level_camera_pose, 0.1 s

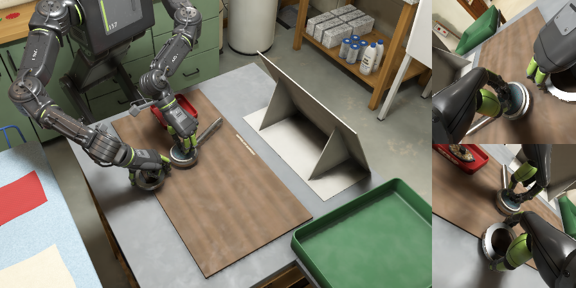R -205 970 769, -1 100 0, 87 1 50, 85, tips 16 -3 124, 24 97 125, 6 97 125, -10 43 56, -22 42 51. L -107 942 857, 2 100 0, -78 2 63, 12, tips 14 -33 124, 25 -61 126, 6 -59 125, -10 -43 56, -22 -42 51. Base. Camera 1001, 0 73 68, 100 0 0
R449742442499600500587501550085t500500500i500500500m500500500r500500500l500500500 L473736464502600500422502563012t500500500i500500500m500500500r500500500l500500500 B500500500

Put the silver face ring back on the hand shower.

R449743442499600500587501550070t500520501i499489502m500489500 L473736464502600500422502562034t500515500i500485499m500484500r500502502l500500502
